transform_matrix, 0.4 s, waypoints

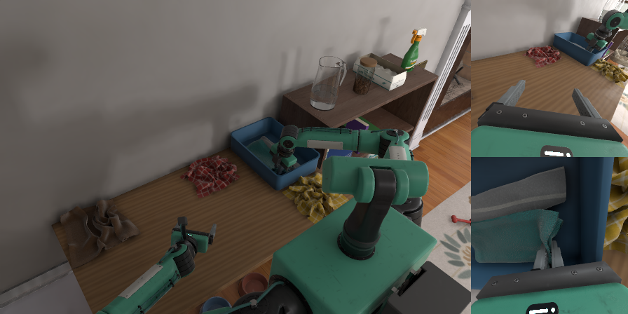R 633 -378 41, 17 0 -99, -99 2 -17, 9. L 528 100 138, 61 -69 -38, -75 -66 1, 100. Base. Camera -157 535 1158, 57 -49 -66, -62 -78 4
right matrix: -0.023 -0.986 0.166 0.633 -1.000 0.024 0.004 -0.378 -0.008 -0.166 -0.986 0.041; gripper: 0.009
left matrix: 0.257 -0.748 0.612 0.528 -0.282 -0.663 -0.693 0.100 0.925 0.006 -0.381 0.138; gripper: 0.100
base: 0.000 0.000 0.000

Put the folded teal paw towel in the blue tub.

right matrix: -0.025 -0.992 0.126 0.623 -1.000 0.026 0.008 -0.378 -0.012 -0.126 -0.992 0.040; gripper: 0.004
left matrix: 0.257 -0.748 0.612 0.529 -0.280 -0.663 -0.694 0.100 0.925 0.007 -0.380 0.138
